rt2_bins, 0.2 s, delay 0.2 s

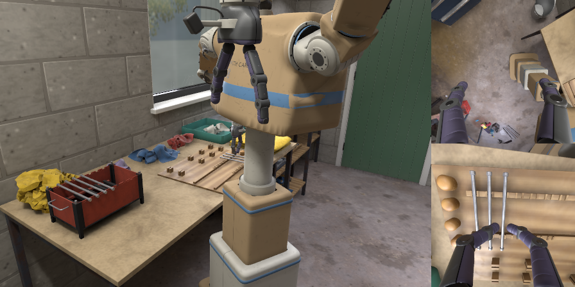R -233 -516 77, 0 0 -100, 85 53 0, 12, tips 0 -15 146, 0 14 146. L 320 360 560, 0 0 -100, 0 -100 0, 126, tips 0 75 146, 0 -74 147. Base. Camera 587 791 672, -44 -83 -34, -88 47 1

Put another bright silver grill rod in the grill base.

0 128 128 115 129 128 126 230 128 128 128 128 128 128 128 128 128 128 128 128 0 128 128 128 128 128 128 128 128 128
